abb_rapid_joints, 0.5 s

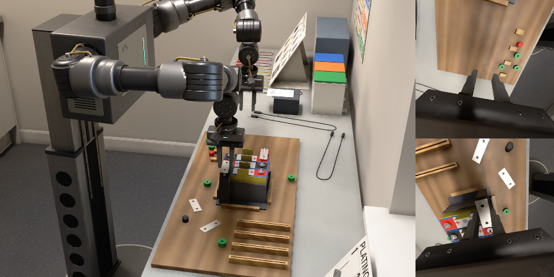R joints 97 9 -110 108 -70 1 92, 450 -73 152, 0 0 -100, -100 -10 0, 24. L joints 107 41 -118 123 -70 2 -95, 439 284 185, 0 0 -100, -99 -11 0, 33. Torso joints 772. Base. Camera 798 -1446 1009, -25 84 -48, 96 28 -1
T_ROB_R: MoveAbsJ [97.4,9.4,-109.7,108.4,-70.3,1.3,92.3], vmax, fine, tool0;
T_ROB_R: g_MoveTo 24.1;
T_ROB_L: MoveAbsJ [106.9,41.5,-117.7,123.4,-69.7,1.6,-94.8], vmax, fine, tool0;
T_ROB_L: g_MoveTo 33.1;
Set_torso [771.9];
Set_base [0.0,0.0,0.0];

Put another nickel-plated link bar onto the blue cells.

T_ROB_R: MoveAbsJ [96.2,9.4,-110.3,108.0,-69.9,0.1,91.9], vmax, fine, tool0;
T_ROB_R: g_MoveTo 0.3;
T_ROB_L: MoveAbsJ [106.9,41.4,-117.7,123.5,-69.7,1.6,-94.7], vmax, fine, tool0;
